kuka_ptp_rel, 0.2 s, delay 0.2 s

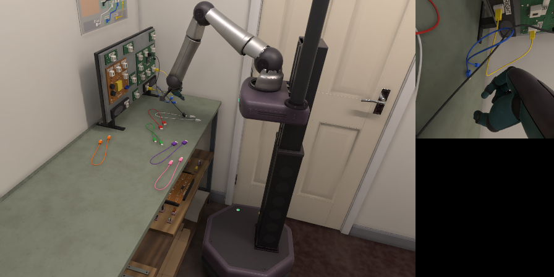R joints 25 67 9 92 -104 54 99, 492 -310 927, -42 -50 -76, 74 -67 3, 13, tips 15 27 125, 15 67 126, 6 43 74, -10 40 66, -21 39 59. Torso joints 865. Base. Camera 144 1252 1667, 9 -84 -53, -99 -15 7

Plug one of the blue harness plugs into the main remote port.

PTP_REL {A1 0.47, A2 2.33, A3 0.00, A4 -5.24, A5 1.67, A6 -0.83, A7 -3.75}
GRIP(13.3)
